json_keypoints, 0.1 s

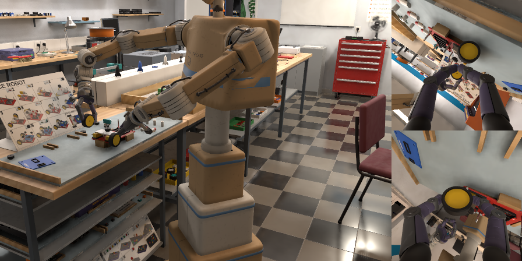R 465 -342 110, 7 63 -77, -68 -53 -50, 52, tips 0 -34 145, 0 35 146. L 350 -183 110, 21 -84 -50, 65 51 -57, 0, tips 0 9 146, 0 -5 146. Base. Camera 654 1267 588, -38 -87 -32, -92 40 2
{"right": {"points": [455.9, -418.1, 202.5, 489.5, -322.9, 128.3, 440.3, -361.0, 92.1], "thumb": [0.0, -33.9, 145.1], "index": [0.0, 34.7, 145.9]}, "left": {"points": [324.3, -82.9, 170.9, 356.2, -178.3, 104.7, 343.2, -188.4, 116.0], "thumb": [0.0, 9.0, 145.6], "index": [0.0, -4.6, 145.9]}, "base": [0.0, 0.0, 0.000]}

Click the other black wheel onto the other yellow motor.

{"right": {"points": [457.1, -416.3, 170.2, 485.0, -325.1, 92.0, 445.7, -355.3, 63.6], "thumb": [0.0, 3.0, 130.5], "index": [0.0, -17.6, 120.0]}, "left": {"points": [324.6, -82.9, 170.7, 356.6, -178.2, 104.3, 343.3, -188.6, 116.0], "thumb": [0.0, 6.7, 144.6], "index": [0.0, -1.2, 144.3]}, "base": [-0.1, -0.2, 0.000]}
